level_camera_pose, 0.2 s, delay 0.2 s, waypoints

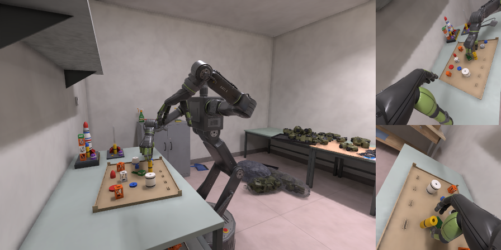R -234 356 1005, 0 100 0, -6 0 -100, 41, tips 14 19 124, 24 74 126, 6 75 125, -10 40 66, -22 39 60. L -49 95 681, -1 100 1, 96 1 -26, 96, tips 15 12 123, 21 -106 124, 4 -106 125, -13 -107 122, -28 -104 102. Base. Camera 459, 0 15 99, 100 0 0
R442589501500600500494500400041t500500500i500500500m500500500r500500500l500500500 L488524420499600501596501474096t500500500i500500500m500500500r500500500l500500500 B500500500

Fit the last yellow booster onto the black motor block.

R441595501499600500494500400041 L488524420499600500597501475096 B500501500
